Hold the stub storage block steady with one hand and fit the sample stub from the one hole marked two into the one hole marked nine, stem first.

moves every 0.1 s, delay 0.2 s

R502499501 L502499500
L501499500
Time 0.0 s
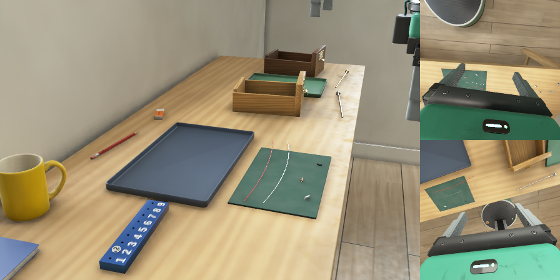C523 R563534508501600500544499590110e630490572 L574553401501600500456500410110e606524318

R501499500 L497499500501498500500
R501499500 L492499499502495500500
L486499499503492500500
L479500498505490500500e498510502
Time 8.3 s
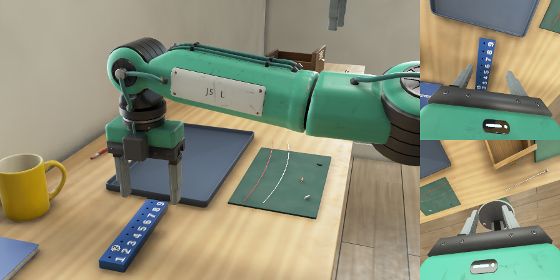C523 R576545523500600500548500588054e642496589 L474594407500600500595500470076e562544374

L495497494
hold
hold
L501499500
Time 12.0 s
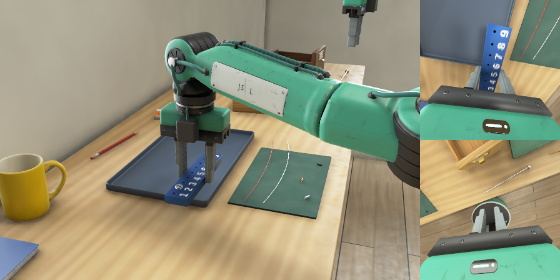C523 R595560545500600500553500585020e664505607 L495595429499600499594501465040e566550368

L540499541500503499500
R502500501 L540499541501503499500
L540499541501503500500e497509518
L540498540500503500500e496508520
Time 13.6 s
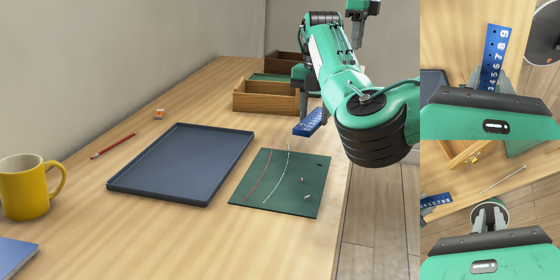C523 R598563548500600500553500585020e668507609 L564596500499600499586500449040e563562407

L514517513500501500500
L507519505
L502516501
L501512499
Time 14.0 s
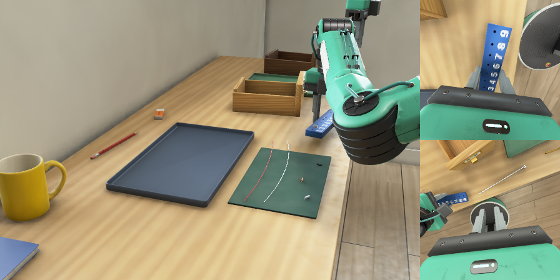C523 R598563548500600500553500585020e668507609 L572603509499600499585500447040e565566418

L501506499
L500502499
L500500499
hold
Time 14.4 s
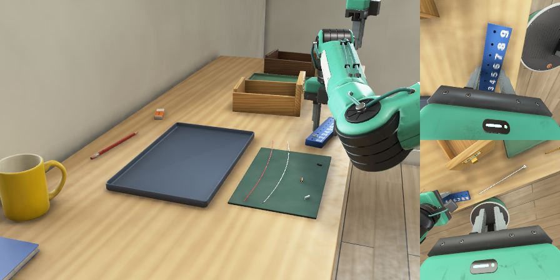C523 R598562548500600500553500585020e668507609 L573607509499600500585501447040e567569418

hold
hold
hold
R501498498
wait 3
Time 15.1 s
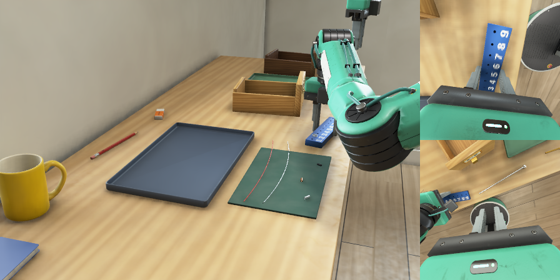C523 R598562548500600500553500585020e668507609 L573607509499600500585501447040e567569418

L500501499
L500502499
L500503499
L500504499500500500520
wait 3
R500499498
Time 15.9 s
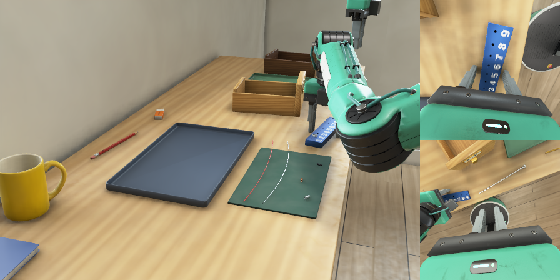C523 R598562548500600500553500585020e668507609 L572608509499600500585501447060e567569417

R498502495 L500499498502500499500
R495506491 L499498496505500497500
R490512483 L497497493510500494500
R485518475500501500500 L495495491515500491500e503507466
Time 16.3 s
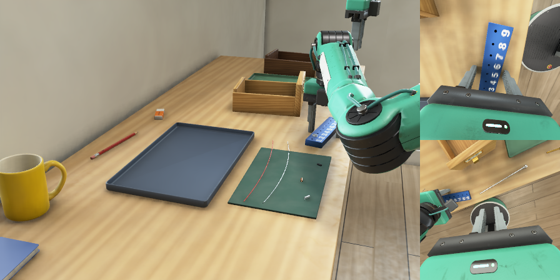C523 R597563547500600500553500585020e667507608 L572608509501600502585500447060e567570417

R480523470 L492495489519500488500e506509458
R477525467 L491495487522500487500e510513454
R477527465 L492496486523500487500
R478527465e464511473 L492496485522501487500
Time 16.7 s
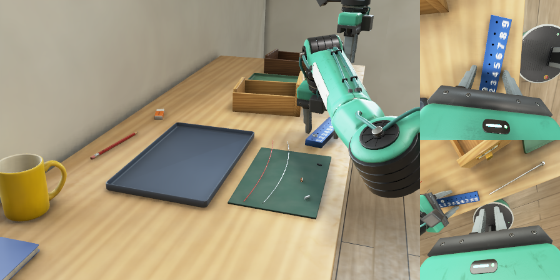C523 R590572536500600500553500585020e657510603 L570607505516596525585500447060e568573403

R478527466e465511471 L491497485522501486500
R477525467e468515472 L491498486522500486500e522514468
R479524470 L492498487520499488500
R483521474 L494499488517500490500
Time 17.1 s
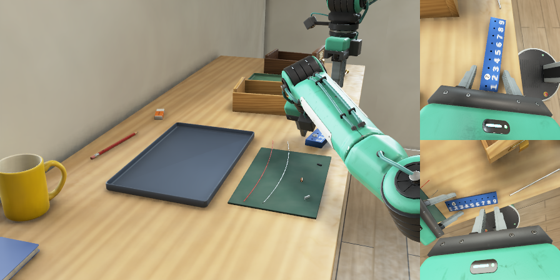C523 R579584521500600500553500585020e642515592 L566605499534577554584500446060e575580385

R489515482 L496499492513500493500
R494507490 L498499496508500496500
R498503496 L501499499503500498500
hold
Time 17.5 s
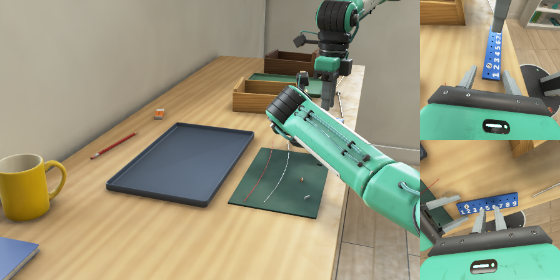C523 R572592511500600500553500585020e632521582 L563605494543558570585501447060e583585375

hold
L501499500
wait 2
R502499501
R502499502 L501500500
hold
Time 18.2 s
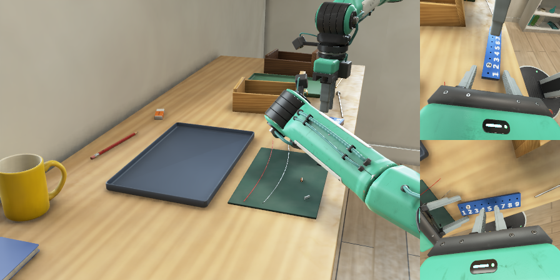C523 R572593510500600500553500585020e631522581 L563605494544556570585500447060e584586375

hold
hold
R500501497 L501499500500500500488
R497503493
R493508487 L502499500
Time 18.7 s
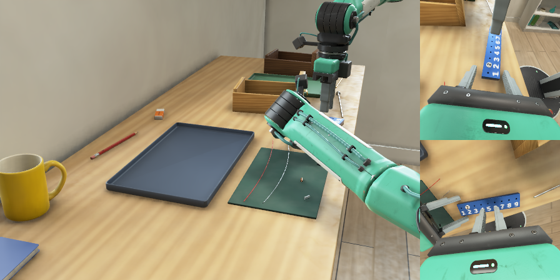C523 R572593511500600500553500585020e631522582 L563605494544556570585500447060e584586375

R489512481501500500500 L503499500
R487514476 L503499499500500499500
R487514476
R490510482500500500500
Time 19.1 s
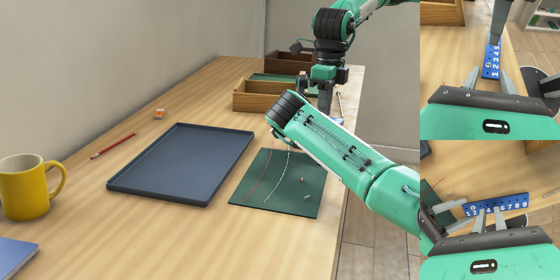C523 R569596506500600500553500585020e627524576 L563605494544556570585500447048e584586375

R494506488 L501499501
R498503494
hold
hold
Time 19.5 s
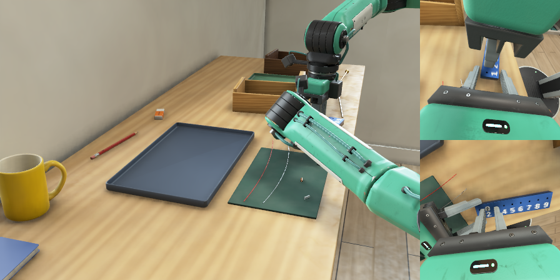C523 R564601497501600501553499585020e622527568 L563605494544556570585500447048e585586375

L501499500500500500460
L501499500500500500460
L501499500500500500460
L501499501500500501490
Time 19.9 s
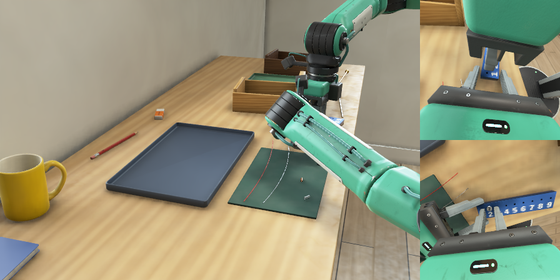C523 R564602497501600501553499585020e621528567 L563605494544556570585500447047e585586375

L501499501500500500490
L501499500500500500490
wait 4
R501500500
R500502500
R500504500
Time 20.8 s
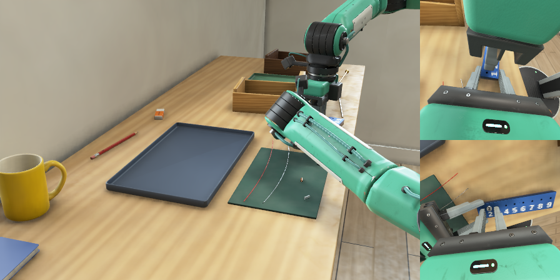C523 R564602497501600501553499585020e622528567 L563605494544556570585500447040e585586375

R501504500
R501504500
R501503501
hold
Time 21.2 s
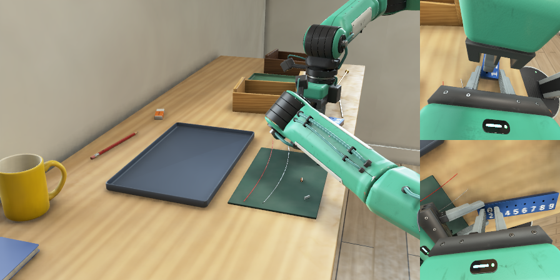C523 R563603497501600501553499585020e621529567 L563605494544556570585500447040e585586375

hold
R501500500499500500480
hold
hold
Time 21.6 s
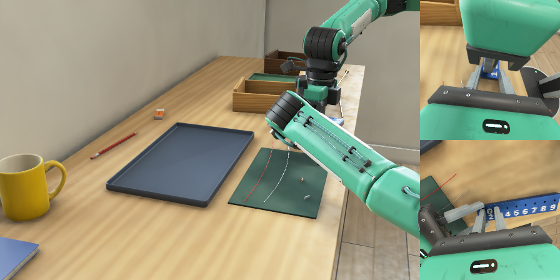C523 R563604497501600501553499585020e621529567 L563605494544556570585500447040e585586375

hold
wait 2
R502497500
R502495500
R501492500
